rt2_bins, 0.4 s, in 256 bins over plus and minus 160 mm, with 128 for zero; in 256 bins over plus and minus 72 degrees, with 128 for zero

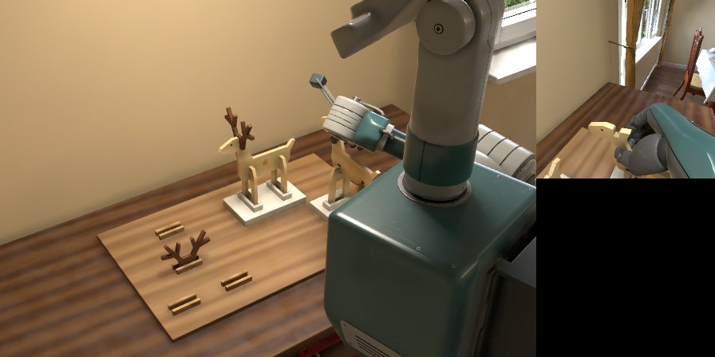R 531 -485 204, 56 -12 -82, -14 -99 5, 3, tips 17 40 124, 21 58 125, 4 57 124, -12 70 122, -28 72 109. Base. Camera -248 600 1035, 55 -60 -58, -74 -67 -1

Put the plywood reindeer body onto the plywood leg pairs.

0 128 128 115 128 128 128 255 128 128 128 128 128 128 128 128 128 128 128 128 128 128 128 128 128 128
